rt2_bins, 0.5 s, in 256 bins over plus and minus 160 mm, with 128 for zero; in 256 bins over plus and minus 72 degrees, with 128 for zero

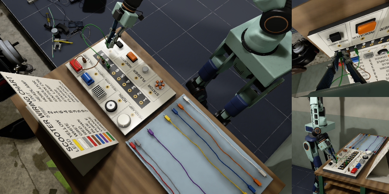R 536 -388 88, 62 7 -78, -12 99 -1, 14. Base. Camera 729 269 945, -21 -35 -91, -87 50 1

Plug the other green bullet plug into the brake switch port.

0 128 128 125 128 128 128 255 128 128 128
